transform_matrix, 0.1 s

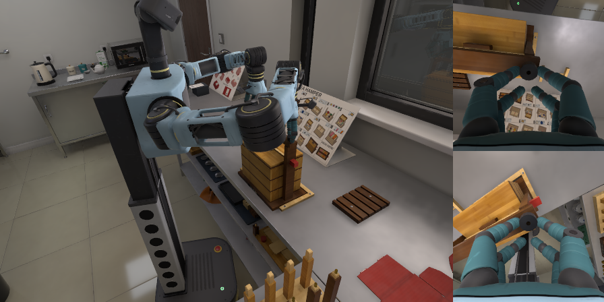R 440 -127 303, 0 0 -100, -15 -99 0, 22, tips 18 -19 131, 19 19 131, -19 11 129, -19 -12 129. L 393 111 303, 0 0 -100, -43 90 0, 22, tips 19 19 131, 19 -19 131, -19 -13 129, -19 13 130. Base. Camera 183 -857 753, 6 84 -54, 99 -12 -9
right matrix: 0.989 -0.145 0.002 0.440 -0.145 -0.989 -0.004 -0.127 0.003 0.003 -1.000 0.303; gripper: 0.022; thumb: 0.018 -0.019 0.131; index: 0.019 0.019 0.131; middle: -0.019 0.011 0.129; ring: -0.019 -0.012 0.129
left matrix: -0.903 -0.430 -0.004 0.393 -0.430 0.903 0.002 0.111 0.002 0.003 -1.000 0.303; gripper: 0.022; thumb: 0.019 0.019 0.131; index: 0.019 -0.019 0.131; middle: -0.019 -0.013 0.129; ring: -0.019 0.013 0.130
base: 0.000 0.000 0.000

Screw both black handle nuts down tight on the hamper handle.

right matrix: 1.000 -0.023 0.002 0.441 -0.023 -1.000 -0.003 -0.130 0.002 0.003 -1.000 0.303; gripper: 0.006; thumb: 0.018 -0.016 0.130; index: 0.019 0.015 0.130; middle: -0.019 0.010 0.129; ring: -0.019 -0.011 0.129
left matrix: -0.841 -0.541 0.004 0.392 -0.541 0.841 0.003 0.113 -0.005 0.001 -1.000 0.302; gripper: 0.007; thumb: 0.019 0.017 0.131; index: 0.019 -0.015 0.131; middle: -0.019 -0.012 0.129; ring: -0.019 0.012 0.130
